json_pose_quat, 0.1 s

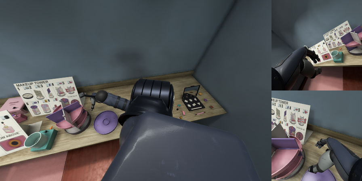R 493 -333 169, 39 34 -86, 56 -83 -8, 78, tips 15 0 125, 24 93 125, 6 93 125, -10 40 66, -21 39 60. L 510 201 361, 37 -21 -90, -78 46 -43, 22, tips 15 -29 124, 24 -65 125, 6 -65 125, -10 -41 66, -21 -39 60. Base. Head -73 50. Camera 72 -74 760, 18 -62 -76, -96 -29 0
{"right": {"position": [0.493, -0.333, 0.169], "rotation": [0.112, -0.925, -0.271, -0.242], "gripper": 0.078, "thumb": [0.015, 0.000, 0.125], "index": [0.024, 0.093, 0.125], "middle": [0.006, 0.093, 0.125], "ring": [-0.010, 0.040, 0.066], "little": [-0.021, 0.039, 0.060]}, "left": {"position": [0.510, 0.201, 0.361], "rotation": [0.110, -0.487, 0.846, -0.189], "gripper": 0.022, "thumb": [0.015, -0.029, 0.124], "index": [0.024, -0.065, 0.125], "middle": [0.006, -0.065, 0.125], "ring": [-0.010, -0.041, 0.066], "little": [-0.021, -0.039, 0.060]}, "base": [0.000, 0.000, 0.000], "head": [-1.282, 0.866]}

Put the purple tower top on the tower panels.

{"right": {"position": [0.461, -0.317, 0.154], "rotation": [0.075, -0.936, -0.302, -0.162], "thumb": [0.015, 0.001, 0.124]}, "left": {"position": [0.510, 0.200, 0.361], "thumb": [0.015, -0.028, 0.124], "little": [-0.021, -0.039, 0.059]}}
